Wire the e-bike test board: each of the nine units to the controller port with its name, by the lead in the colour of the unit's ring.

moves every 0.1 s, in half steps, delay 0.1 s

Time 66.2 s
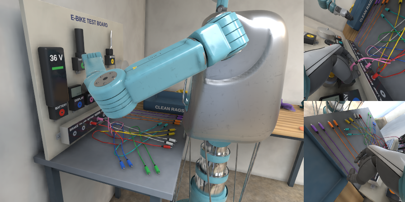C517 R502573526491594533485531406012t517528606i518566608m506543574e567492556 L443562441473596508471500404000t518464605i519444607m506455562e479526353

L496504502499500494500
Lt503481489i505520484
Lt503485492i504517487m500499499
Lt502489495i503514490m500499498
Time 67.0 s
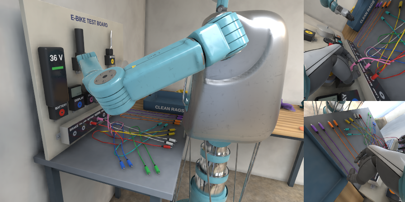C517 R502573526491594533485531406012t517528606i518566608m506543574e567492556 L443563441475597508471500404001t518465606i519444607m506454561e479526354

L494504501
L491508503
L489506505
L489502505
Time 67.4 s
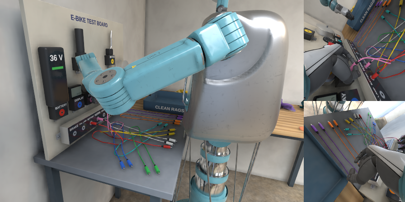C517 R502573526491594533485531406012t517528606i518566608m506543574e567492556 L441564441475597508471500404001t518466606i519444607m506455562e479526355

L491500503
L493498503
L493494500
L491490499t501490496i502511492m500500501
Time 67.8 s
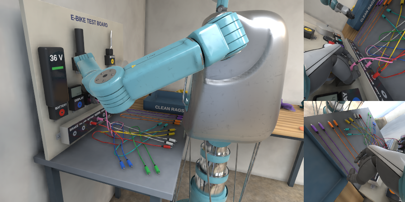C517 R502573526491594533485531406012t517528606i518566608m506543574e567492556 L440564442476597508471500404001t518466606i519444607m506455562e479525356

L490490500t502487494i503513490
L492490502t501485493i501515489
Lt501482490i499516488
Lt502480489i503519486
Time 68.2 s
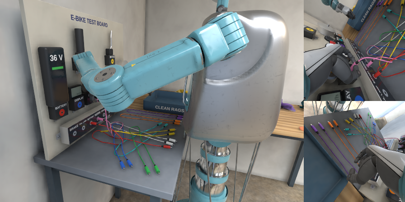C517 R502573526491594533485531406012t517528606i518566608m506543574e567492556 L440563442476597508471500404001t519465606i520443607m506455563e478525357

Lt502479487i504521483
Lt502479488
hold
hold
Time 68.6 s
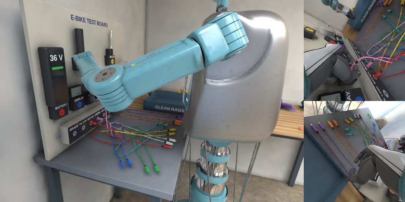C517 R502573526491594533485531406012t517528606i518566608m506543574e567492556 L440563442476597508471500404000t519464606i519443608m506455563e478525357

hold
hold
L489496498
hold
L486496500
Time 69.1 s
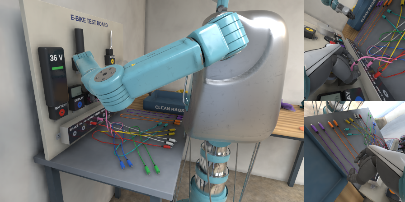C517 R502573526491594533485531406012t517528606i518566608m506543574e567492556 L439563442476597508470500404000t519464606i519443608m506455563e478525357

L481496499
L477494499
L473492496
L473494496t501479486i504521484
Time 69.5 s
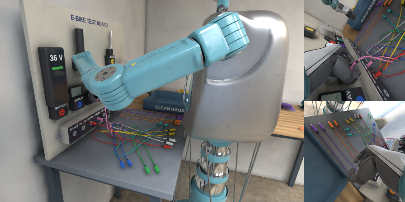C517 R502573526491594533485531406012t517528606i518566608m506543574e567492556 L438563442476597508470500405000t520464605i519443608m506455563e478524358

hold
hold
L483494496
L485494497
L492496497
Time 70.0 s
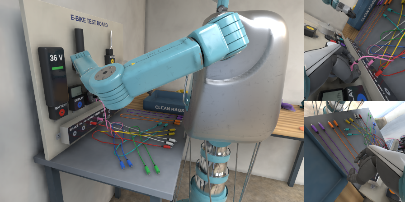C517 R502573526491594533485531406012t517528606i518566608m506543574e567492556 L437563442476597508470500405000t520463605i519443608m506455563e478524358

L501498498
L504500501
L504500501
hold
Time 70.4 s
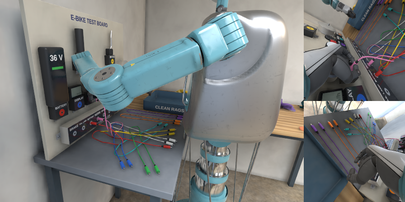C517 R502573526491594533485531406012t517528606i518566608m506543574e567492556 L438563442475597508471500404000t519464606i519443608m506455563e478524358

L500500500t501485491i502516489
Lt501495497i501506497
Lt500501500i499500500
Lt500501500i499499500
Lt500501500i500498500
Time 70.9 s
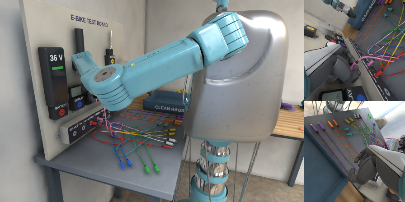C517 R502573526491594533485531406012t517528606i518566608m506543574e567492556 L438563442475597508471500404002t519465606i519441609m506455563e478524358

Lt500502501i500498500
Lt500506500i500494499m500500502
L500500500t499509502i499492499m500501506
Li499495499m500502507
Lt499501500m500501507
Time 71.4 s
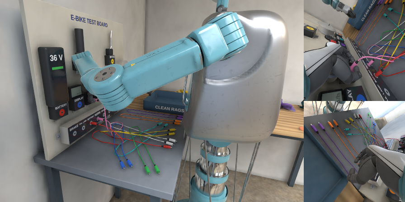C517 R502573526491594533485531406012t517528606i518566608m506543574e567492556 L438563442475597508471500404012t519473607i518434608m506456566e478524358

R503502499 L501496498m500500506
R514512497 L511484495t499498499
R527524492 L523470494500502500500
R539534488 L539464493500510500500m500500501e496486478
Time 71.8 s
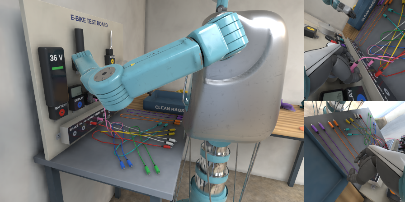C517 R504575525491594533485531406012t517528606i518566608m506543574e569493557 L439561442475597508471500404012t518472606i518434608m506457573e478524356

R546538485 L552468492501520498500
R541534486 L557484495501530498500
R531526490 L555498497504536498500
R518514495 L554508498502538497500
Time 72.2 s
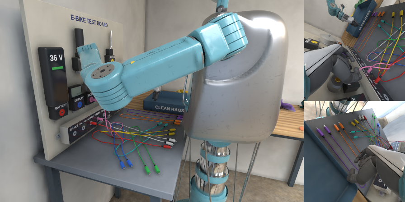C517 R512582522491594533485531406012t517528606i518566608m506543574e574495557 L450555441477597512455501411012t517472606i518434608m506457574e478523352

R506504499 L553510497502538497500
L553510500502538497500
L553510500502538497500
L552510499502538497500
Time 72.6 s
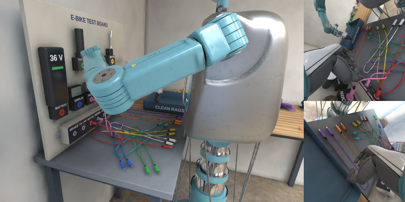C517 R514583522491594533485531406012t517528606i518566608m506543574e574495557 L462557441484597520432504426012t517472606i518434608m506457574e479525353

L550512498502536497500
L549512499501536496500
L550512500501538496500
L548514501502538497500
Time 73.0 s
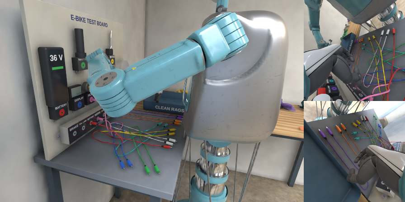C517 R514583522491594533485531406012t517528606i518566608m506543574e574495557 L473560440492597525415506448012t517472606i518434608m506457574e480527355

L548516501499538497500
L548516501499538497500
L546516500501538496500
L546516500501536496500
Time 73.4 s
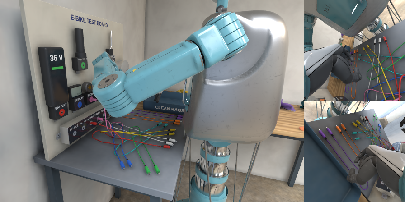C517 R514583522491594533485531406012t517528606i518566608m506543574e574495557 L484563441501596527404509474012t517472606i518434608m506457574e480530360

L545516501499536497500
L545518501499538497500e501502530
L543520500499538497500t500503500i499497500
L540520501499538497500t499509501i498492500
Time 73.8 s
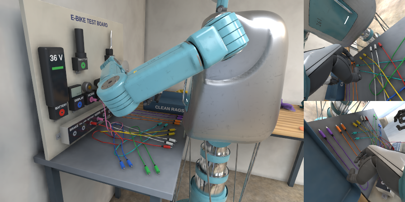C517 R514583522491594533485531406012t517528606i518566608m506543574e574495557 L494567441511596525401511501012t517472606i518434608m506457574e481531366

L542520502498538496500t498512502i497487502
L542520502498536496500t497516510i498484511
L542522502498536496500t499515515i499486517
L539522503499538497500t500513514e499492538
